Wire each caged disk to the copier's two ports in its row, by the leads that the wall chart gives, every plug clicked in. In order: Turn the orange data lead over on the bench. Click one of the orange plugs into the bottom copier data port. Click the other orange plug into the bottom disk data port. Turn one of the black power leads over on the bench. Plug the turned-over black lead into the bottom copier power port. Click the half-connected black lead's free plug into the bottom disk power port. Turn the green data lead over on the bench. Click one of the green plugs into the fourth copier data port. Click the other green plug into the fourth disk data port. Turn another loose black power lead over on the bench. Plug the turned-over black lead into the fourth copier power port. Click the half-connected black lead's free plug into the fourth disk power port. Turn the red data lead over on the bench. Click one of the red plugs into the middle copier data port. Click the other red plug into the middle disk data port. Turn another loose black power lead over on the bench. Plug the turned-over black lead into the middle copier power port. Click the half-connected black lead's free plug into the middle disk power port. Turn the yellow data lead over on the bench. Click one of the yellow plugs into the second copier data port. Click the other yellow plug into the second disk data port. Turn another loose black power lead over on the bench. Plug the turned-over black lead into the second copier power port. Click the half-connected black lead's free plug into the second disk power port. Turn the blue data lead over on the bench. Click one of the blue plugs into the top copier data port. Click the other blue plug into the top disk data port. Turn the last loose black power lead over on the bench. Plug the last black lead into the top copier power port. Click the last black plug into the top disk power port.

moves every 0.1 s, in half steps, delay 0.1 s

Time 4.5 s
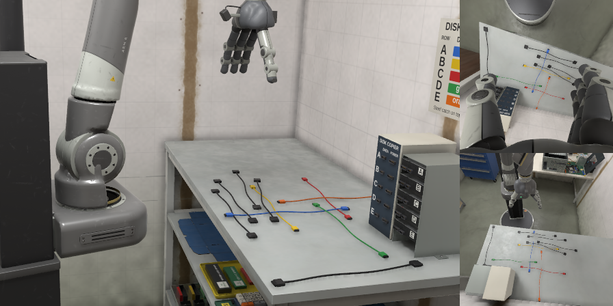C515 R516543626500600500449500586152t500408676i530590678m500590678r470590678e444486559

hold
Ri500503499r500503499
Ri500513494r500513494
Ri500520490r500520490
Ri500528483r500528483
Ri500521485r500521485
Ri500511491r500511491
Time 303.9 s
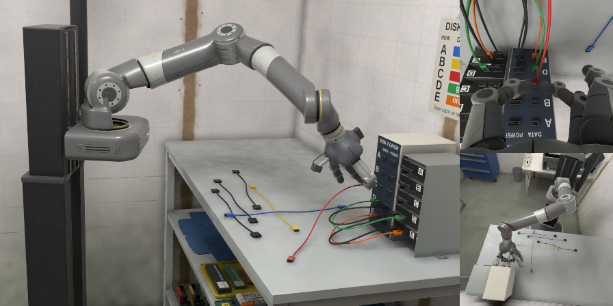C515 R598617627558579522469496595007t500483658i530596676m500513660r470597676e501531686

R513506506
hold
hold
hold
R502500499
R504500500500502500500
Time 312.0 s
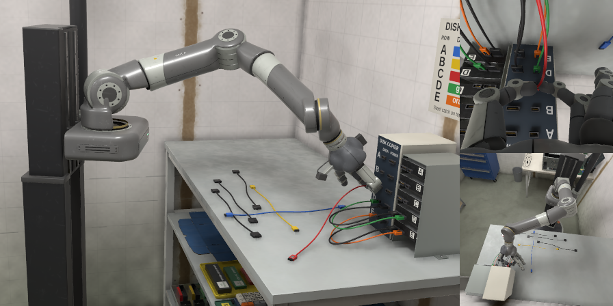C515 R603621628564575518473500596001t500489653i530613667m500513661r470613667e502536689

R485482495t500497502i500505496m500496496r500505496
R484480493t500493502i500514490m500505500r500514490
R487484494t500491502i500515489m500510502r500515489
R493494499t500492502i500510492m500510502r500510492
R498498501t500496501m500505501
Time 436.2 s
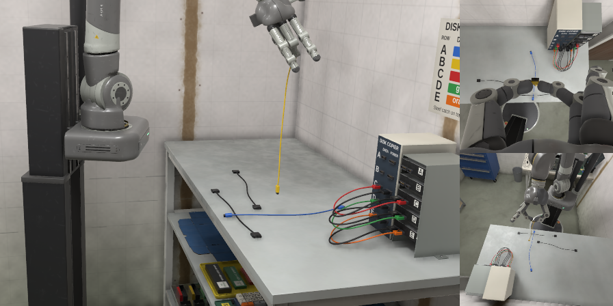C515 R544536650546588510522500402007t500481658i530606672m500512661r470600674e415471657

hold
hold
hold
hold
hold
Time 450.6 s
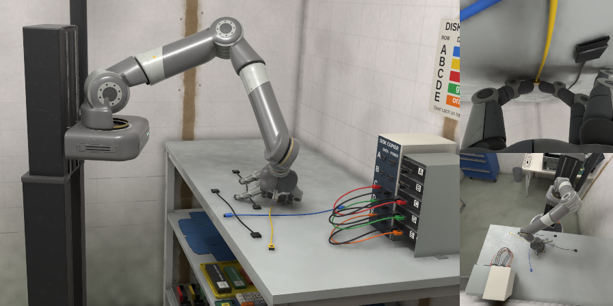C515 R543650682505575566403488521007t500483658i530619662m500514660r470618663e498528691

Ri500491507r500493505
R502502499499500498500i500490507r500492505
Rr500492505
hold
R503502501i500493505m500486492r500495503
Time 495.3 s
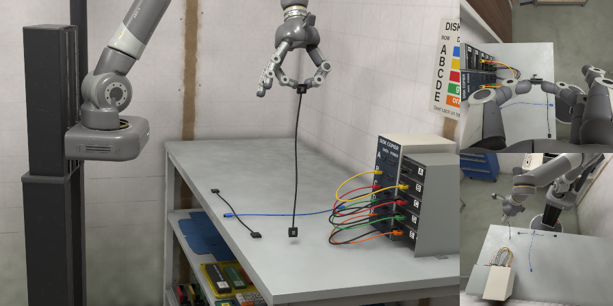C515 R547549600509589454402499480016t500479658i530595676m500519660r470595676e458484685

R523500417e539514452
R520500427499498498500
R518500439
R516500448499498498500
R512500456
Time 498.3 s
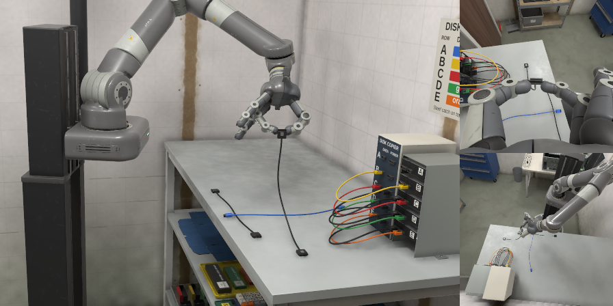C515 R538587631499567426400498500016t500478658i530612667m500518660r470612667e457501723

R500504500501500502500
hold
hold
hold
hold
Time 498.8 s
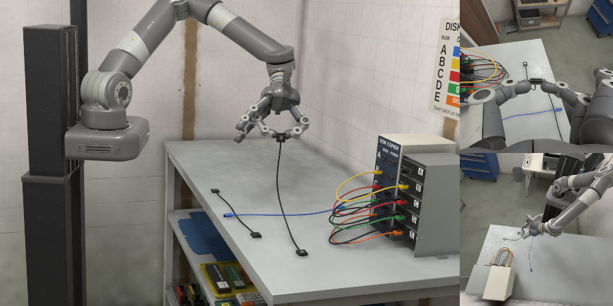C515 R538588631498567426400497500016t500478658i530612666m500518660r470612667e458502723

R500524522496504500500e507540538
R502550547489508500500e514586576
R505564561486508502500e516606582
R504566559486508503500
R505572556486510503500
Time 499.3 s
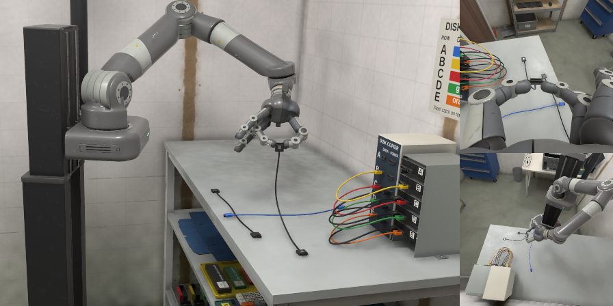C515 R538598641494561421400497505016t500478658i530612666m500518660r470612667e460517736

R507580560486510502500
R510586563484510502500
R509584561484510504500
R510582556484510504500
R512580556484510504500
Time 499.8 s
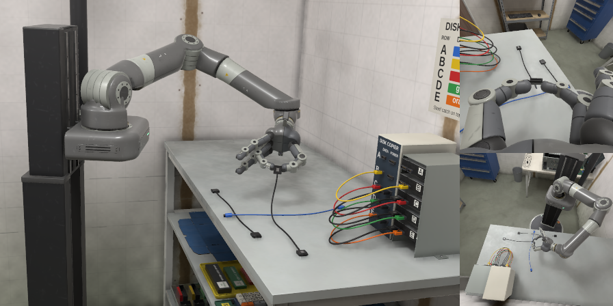C515 R540623659483547413402495517016t500479658i530612666m500518660r470612667e466550747

R511572554486510503500e520600501
R511564548489508504500
R510554541493506503500
R511544537496504501500
R508534531e482594503
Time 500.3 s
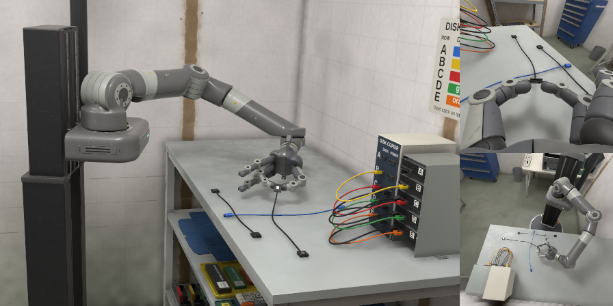C515 R543639672475537411403495524017t500479658i530612666m500518660r470612667e471572745

R505522524i500501500r500501500e475588508
R503516518t500501500m500499500
Rt500499500i500499500m500501500r500499500
Rt500498500m500502500
hold
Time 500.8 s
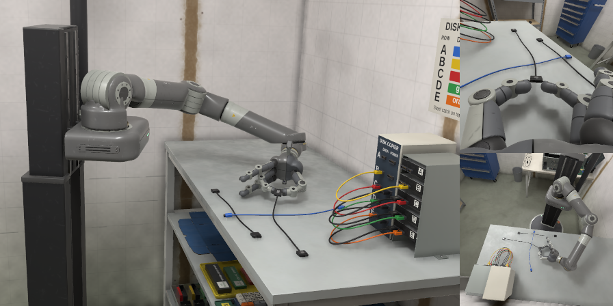C515 R544643675475537411403494524018t500478658i530611667m500519660r470611667e468583746

Ri500503498m500502500r500503498
hold
R501500508e496512500
R506500519i500505497r500505497e495522498
R508490529i500507495r500507495e497512499
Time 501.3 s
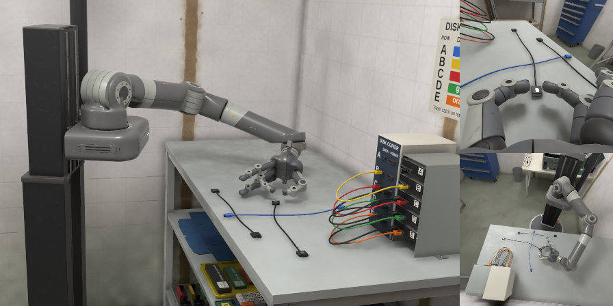C515 R544643678476538411403494524021t500477658i530615664m500521660r470615664e468585746

R508478531i500508494r500507494
R508464529t500497500i500506495m500503500r500505495
R506460519r500504496
R504470509t500498500i500502498
R501486504r500502499
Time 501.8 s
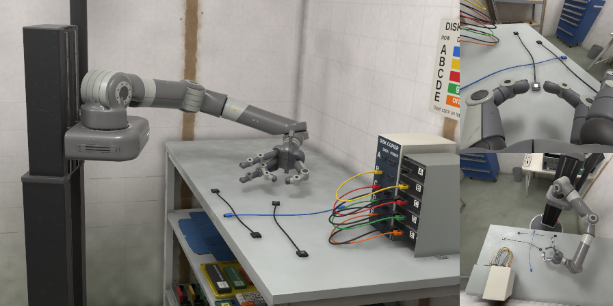C515 R546635684476538411403494524026t500474658i530624658m500523660r470623657e468582747

hold
hold
hold
R499500498506500498500
R499502496516500496500
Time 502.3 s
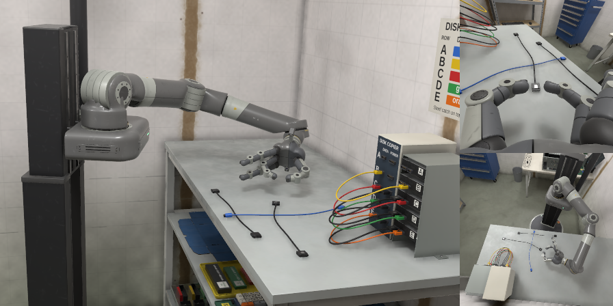C515 R546634684476539411403494524026t500474658i530624657m500524660r470625657e468581747

R497500493528500495500
R496500491538500493500
R496500489546500490500
R495502487550500491500
R495502487552500490500
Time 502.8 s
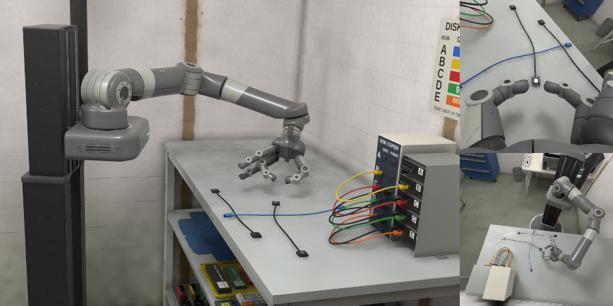C515 R545636682479566428403493522026t500474658i530624657m500524660r470625657e466568749

R497502486554502489500
R496502484554502489500
R496504484554500489500
R493504483555500491500
R493504483553500492500
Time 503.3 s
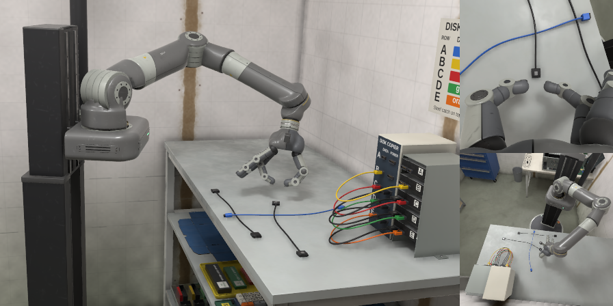C515 R544638679487596475402491519026t500474658i530624657m500524660r470625657e471536739

R495506483553502494500
R496506484553502494500
R496506484553500494500
R496508484553500494500
R495510483553502494500
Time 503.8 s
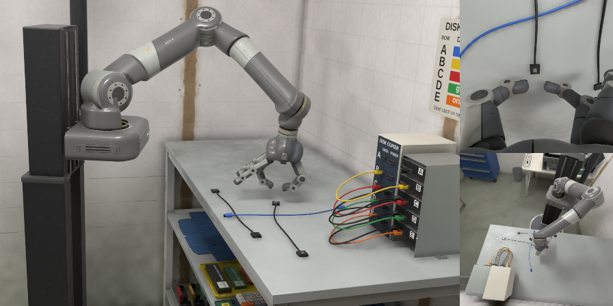C515 R543640676492598520402489515026t500474658i530624657m500524660r470625657e482521718

R495510483554502495500
R496508484552500494500
R497508486545500495500
R496506491533502497500
R498504494521502498500
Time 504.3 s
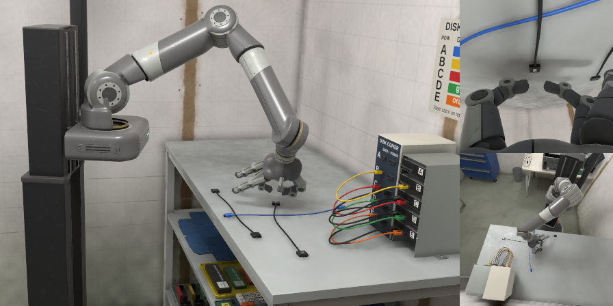C515 R542642673498578562401489510026t500474658i530624657m500524660r470625657e496520684

R499502498511500500500
hold
hold
R498502501
hold
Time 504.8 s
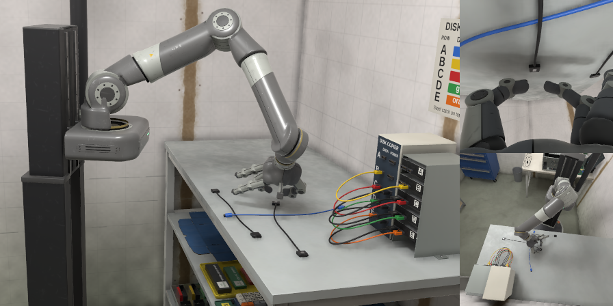C515 R542642673498575566401488510026t500474658i530624657m500524660r470625657e497521681

hold
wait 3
R500510500
R500520500
R500528500
R500530500500498500500
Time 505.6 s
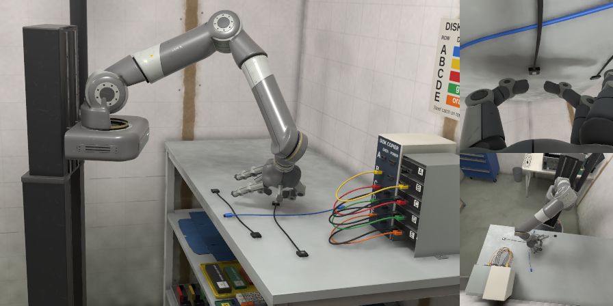C515 R542645673498575566401488510026t500474658i530624657m500524660r470625657e499524680

R500526500
R500516500
R500508500
hold
hold
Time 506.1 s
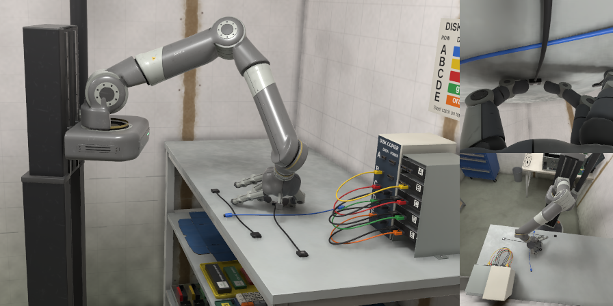C515 R542650673497575566401488509026t500474658i530624657m500524660r470625657e500527680

Rt500504500m500495500
Rt500505500
Rm500495500
Rt500504500m500495500
Rm500495500
Rt500500499m500496498
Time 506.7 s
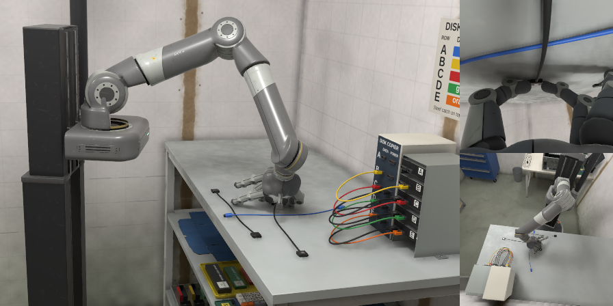C515 R542650673497575566401488509017t500479658i530624657m500519661r470625657e500527680

Rt500503497i500495505m500491494r500497503
Rt500506496i500493506m500486492r500493506
Rt500508496i500493506m500486492r500492507
Rt500509495i500492506m500485492r500492506
Rt500510495i500492506r500492506
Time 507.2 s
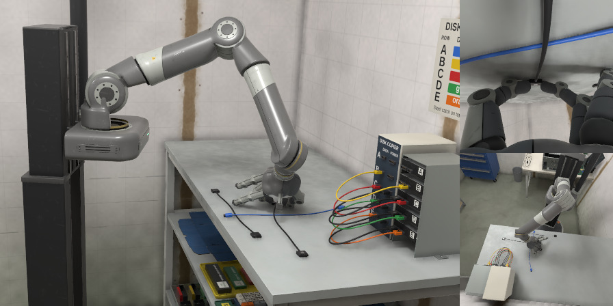C515 R542650673497575566401488509016t500478658i530620661m500518660r470618663e500527680

Rr500492506
Ri500492506r500492505
R500500500
R502492499
R504482499i500492506r500494503
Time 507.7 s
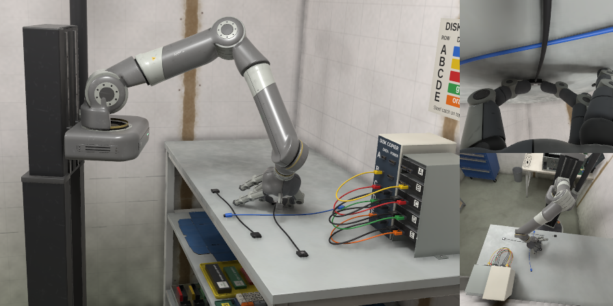C515 R542650673496575566401487509016t500478658i530617664m500518660r470606671e500527680

R509468494499504498500i500492505r500493504
R513450490499508498500i500492505r500493504
R523434487502514499500
R530428484502520499500i500494503r500497501e478464505
R539424478499526498500
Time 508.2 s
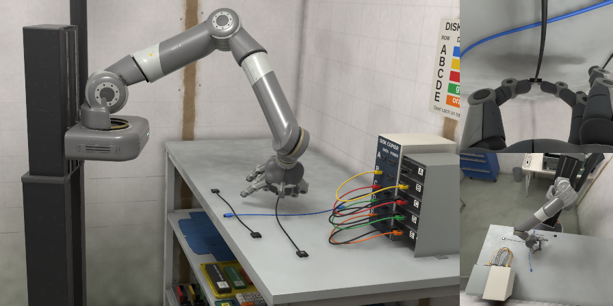C515 R545639671501575566402488515016t500478658i530605672m500517660r470599675e496520680

R542420475499530498500i500496502r500498500
R544420465500532500500i500496502r500498501
R546424460500534500500
R550428458499534498500
R550434454499532498500i500497501
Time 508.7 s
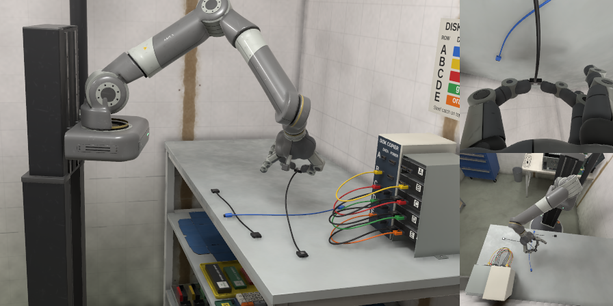C515 R559615661523576561412489546016t500478658i530598675m500517660r470595676e489509682

R555442450499532498500
R563450449499534498500
R568462449499534498500
R570474444499534498500
R566488434499534498500
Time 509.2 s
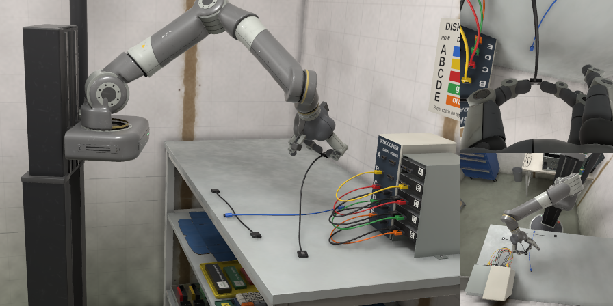C515 R576601647541576551431490571016t500478658i530595676m500517660r470595677e490511681

R561496428497534497500e527538498
R552504425497534497500
R544512426497534497500
R537520431497532497500
R534524441499530498500
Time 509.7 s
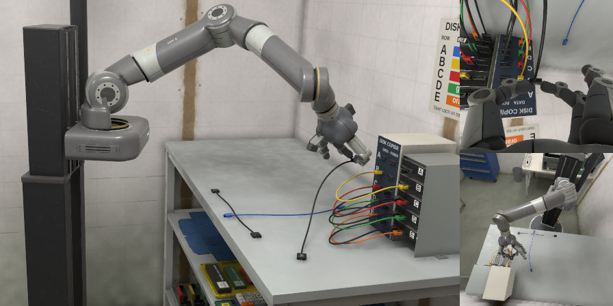C515 R592601627555576534456491589016t500478658i530595676m500517660r470595677e497521679

R536524460499524498500
R536524477497516499500
R534520493497510499500
R530516501
R521510504
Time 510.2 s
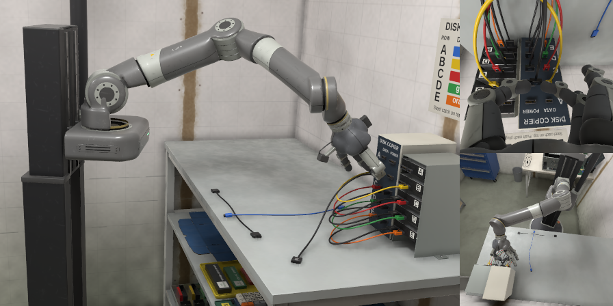C515 R602607619560576525471492595016t500478658i530595676m500517660r470595677e502529677

R512506504
R505504502
hold
hold
hold
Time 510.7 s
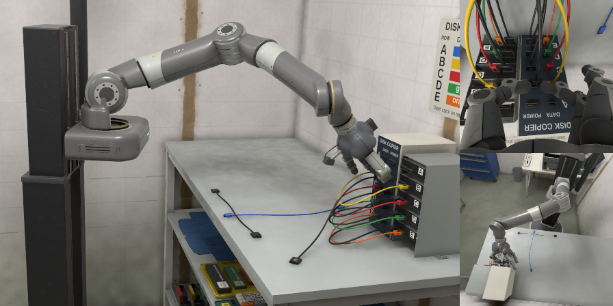C515 R604608620560576524471492595016t500478658i530595676m500517660r470595677e502530677

R500498500497500499500
R501498497
R503498497496498500500
R504500494496498500500e504512505
R505500496496500500500e504510505
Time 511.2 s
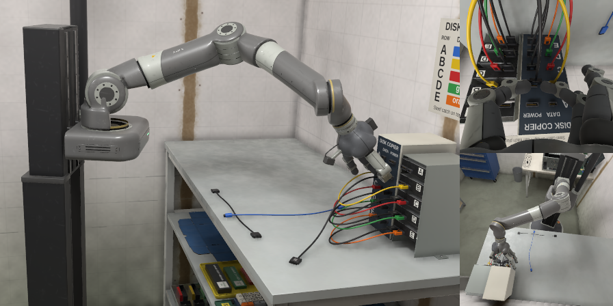C515 R604608619561576523471494595016t500478658i530595676m500517660r470595677e502530677

R505498496494500500500
hold
R501500497497500499500
R501502497m500486493
R501500497
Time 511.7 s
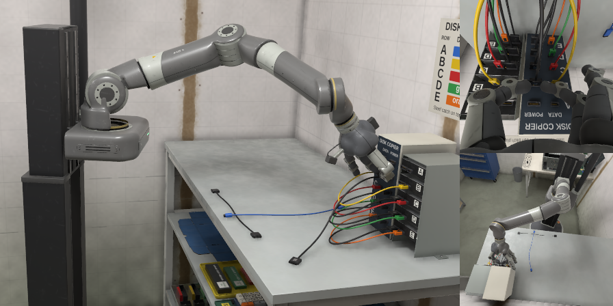C515 R605608618561577520470498595016t500478658i530595676m500517660r470596676e502532678

hold
hold
hold
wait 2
R500500500501500502500
R502500499
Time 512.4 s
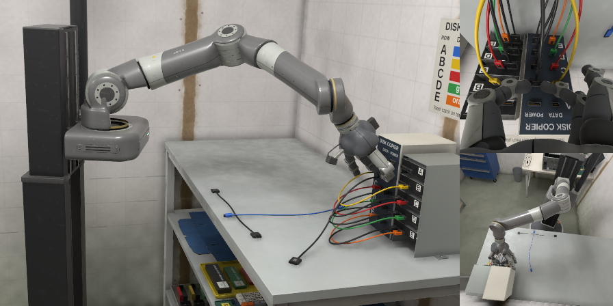C515 R606608618561577520470498595016t500478658i530595676m500518660r470597676e502532678

R504500499501500502500
R504500500
R505500502
R507500501
hold
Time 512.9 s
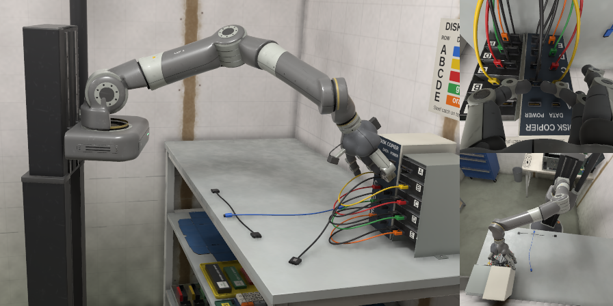C515 R607608618560577521469498595016t500478658i530595676m500518660r470598675e503533677

R504500500
hold
hold
hold
Rt500505497m500493497r500498501
Rt500499500m500499500r500499500
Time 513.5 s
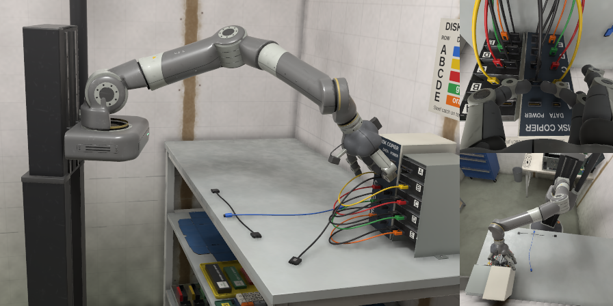C515 R607608619560577521469498595016t500478658i530595676m500518661r470599675e503533677

Rt500498500m500501500r500499500
Rm500502500r500499500
Rr500499501
hold
R496500500
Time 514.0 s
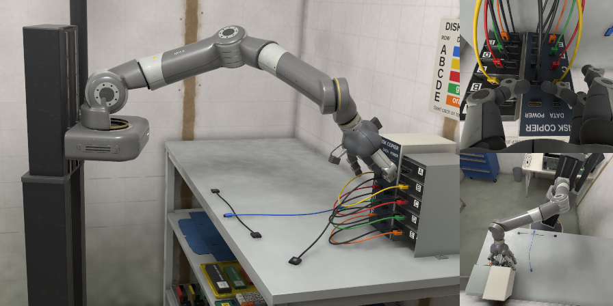C515 R607608618560577521470498595019t500477658i530595676m500519661r470601674e503533677

R490500497500502496500
R486502497500504494500r500497501
R483502496500504494500r500499501
R488502498498504494500t500506500i500530481m500494499r500526482
R496504500
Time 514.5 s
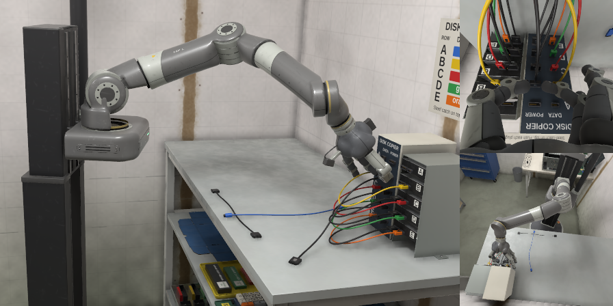C515 R604608618564574519472500596018t500477658i530602673m500519661r470604672e501530680

R500506500500500500500
R499508498t500499500m500499500
R499508498t500502498i500499500m500494497r500500501
R501506502t500502500i500501499m500500501r500501499
Rt500503499i500499501m500495498r500499501
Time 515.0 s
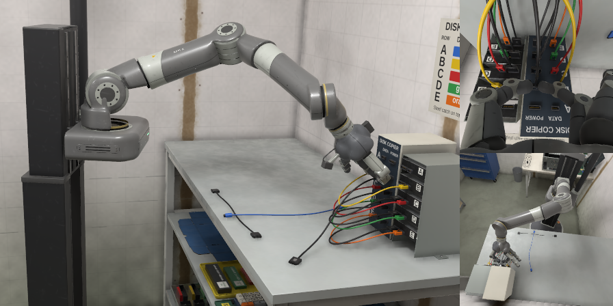C515 R604610618564574519472500596006t500482657i530623658m500512659r470623658e502531680

Rt500502501i500502498m500503502r500501499
R503500501m500503501r500501499
R508500503
R512502504m500503501
R512502504
